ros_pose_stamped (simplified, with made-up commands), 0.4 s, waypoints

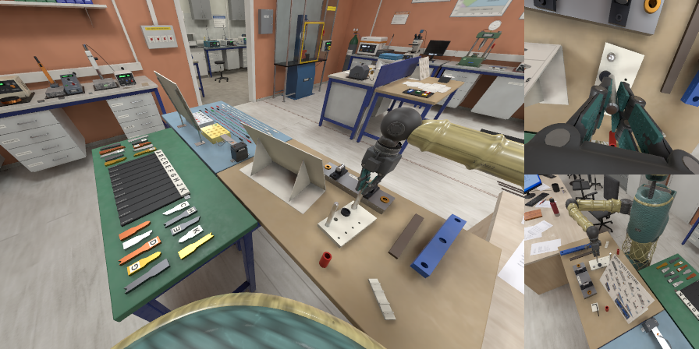R 661 -177 177, -1 1 -100, -62 -78 0, 11. Base. Camera 131 26 612, 72 24 -65, 32 -95 0
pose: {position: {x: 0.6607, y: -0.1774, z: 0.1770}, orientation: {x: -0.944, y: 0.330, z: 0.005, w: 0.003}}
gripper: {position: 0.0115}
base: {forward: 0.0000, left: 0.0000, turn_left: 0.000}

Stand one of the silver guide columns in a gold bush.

pose: {position: {x: 0.7557, y: -0.2940, z: 0.1742}, orientation: {x: -0.944, y: 0.331, z: 0.002, w: 0.001}}
gripper: {position: 0.0000}
base: {forward: 0.0001, left: 0.0000, turn_left: 0.000}
